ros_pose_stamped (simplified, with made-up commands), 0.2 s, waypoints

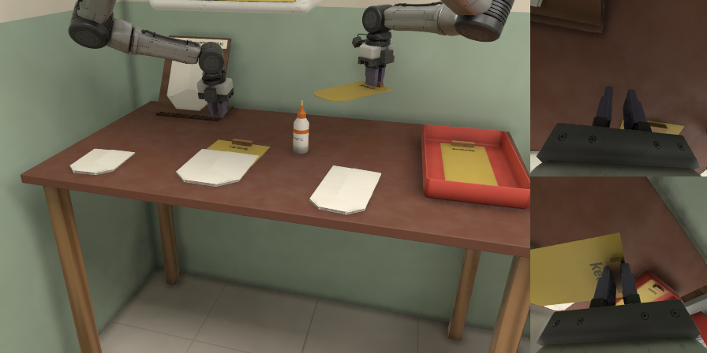R 488 -247 166, 1 0 -100, 77 -64 1, 13. L 391 207 66, 21 -1 -98, -5 -100 0, 20. Base. Camera -931 -306 516, 87 24 -43, 26 -96 0
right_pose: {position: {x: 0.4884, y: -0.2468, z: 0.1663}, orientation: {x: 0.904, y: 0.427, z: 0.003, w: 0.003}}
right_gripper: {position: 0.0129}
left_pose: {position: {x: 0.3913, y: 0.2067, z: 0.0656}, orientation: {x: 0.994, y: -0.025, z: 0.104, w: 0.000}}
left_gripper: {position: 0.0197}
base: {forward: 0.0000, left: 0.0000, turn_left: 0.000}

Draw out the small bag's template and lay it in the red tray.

right_pose: {position: {x: 0.4659, y: -0.3055, z: 0.1533}, orientation: {x: 0.868, y: 0.496, z: 0.001, w: -0.001}}
right_gripper: {position: 0.0000}
left_pose: {position: {x: 0.3912, y: 0.2065, z: 0.0655}, orientation: {x: 0.994, y: -0.025, z: 0.104, w: 0.000}}
base: {forward: 0.0000, left: 0.0001, turn_left: 0.000}
